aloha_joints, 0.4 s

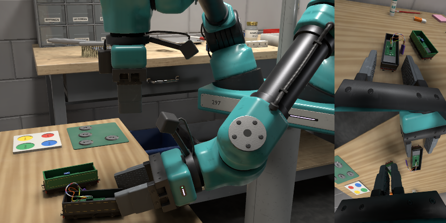R joints -21 61 59 -20 68 -101, 774 -18 154, 1 0 -100, 75 66 1, 8. L joints 1 68 64 97 36 43, 848 29 37, 65 -71 -26, -74 -68 0, 52. Camera 1228 369 329, -79 -54 -30, -56 83 0
[0.009, 1.187, 1.114, 1.688, 0.630, 0.742, 0.55, -0.375, 1.069, 1.027, -0.349, 1.193, -1.770, 0.08]

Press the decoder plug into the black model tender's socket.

[0.021, 1.156, 1.163, 1.703, 0.641, 0.714, 0.55, -0.375, 1.069, 1.027, -0.349, 1.193, -1.770, 0.09]
